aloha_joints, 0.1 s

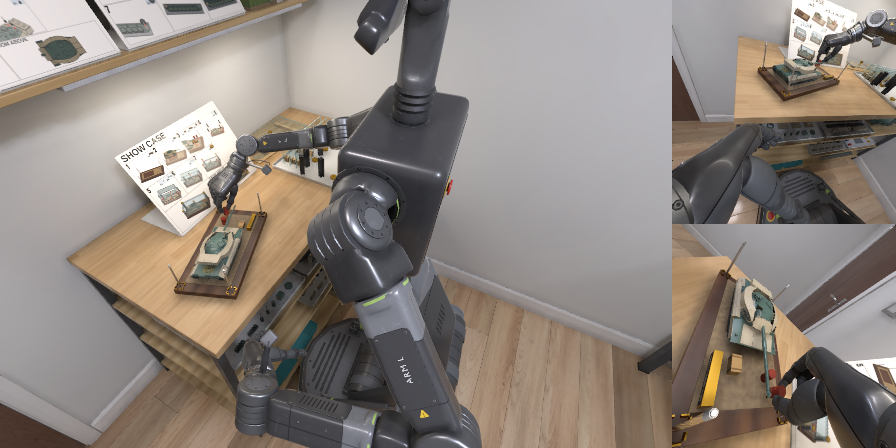R joints 50 25 -56 67 -95 52 119, 557 -78 64, 19 11 -97, 20 97 15, 2, tips 16 35 124, 16 60 125, 6 45 63, -10 43 56, -22 42 51. L joints -50 26 27 123 86 -63 -6, 153 259 54, -21 -72 -66, -97 9 21, 96, tips 15 12 123, 21 -106 124, 4 -106 125, -13 -107 122, -28 -104 102. Torso joints 395. Base. Camera -102 544 804, 28 -66 -70, -92 -39 1
[-0.879, 0.459, 0.471, 2.143, 1.508, -1.104, -0.104, 1.00, 0.015, 0.012, 0.123, 0.021, -0.106, 0.124, 0.004, -0.106, 0.125, -0.013, -0.107, 0.122, -0.028, -0.104, 0.102, 0.865, 0.444, -0.978, 1.174, -1.663, 0.902, 2.071, 0.02, 0.016, 0.035, 0.124, 0.016, 0.060, 0.125, 0.006, 0.045, 0.063, -0.010, 0.043, 0.056, -0.022, 0.042, 0.051, 0.395, 0.000, 0.000, 0.000]

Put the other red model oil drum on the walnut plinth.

[-0.879, 0.459, 0.471, 2.143, 1.508, -1.104, -0.104, 1.00, 0.015, 0.012, 0.123, 0.021, -0.106, 0.124, 0.004, -0.106, 0.125, -0.013, -0.107, 0.122, -0.028, -0.104, 0.102, 0.871, 0.440, -0.981, 1.166, -1.659, 0.913, 2.053, 0.00, 0.019, 0.058, 0.114, 0.020, 0.035, 0.114, 0.006, 0.045, 0.063, -0.010, 0.043, 0.056, -0.022, 0.042, 0.051, 0.395, 0.000, 0.000, 0.000]
